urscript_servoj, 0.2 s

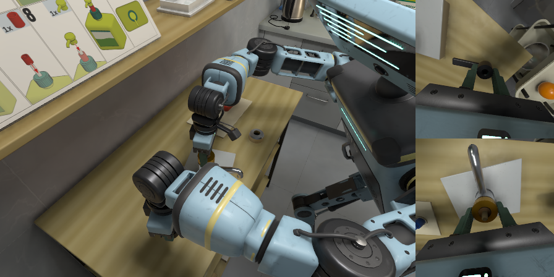R joints 131 6 -93 69 -80 91 -104, 570 2 119, 0 0 -100, 23 97 0, 52. L joints 136 27 -105 62 -75 89 -154, 649 236 129, 0 0 -100, 12 99 0, 33. Torso joints 349. Base. Camera 559 495 698, 1 -70 -71, -100 -2 0
servoj([2.2828, 0.1058, -1.6279, 1.2050, -1.3980, 1.5954, -1.8153]) # right
rq_move(135) # right
servoj([2.3760, 0.4741, -1.8332, 1.0792, -1.3029, 1.5585, -2.6886]) # left
rq_move(179) # left
set_torso([0.349])
set_base([0.000, 0.000, 0.0000])

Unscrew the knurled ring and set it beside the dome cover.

servoj([2.2699, 0.1074, -1.5977, 1.2016, -1.4211, 1.6188, -2.2878]) # right
rq_move(157) # right
servoj([2.3769, 0.4741, -1.8329, 1.0803, -1.3028, 1.5586, -2.6876]) # left
rq_move(255) # left
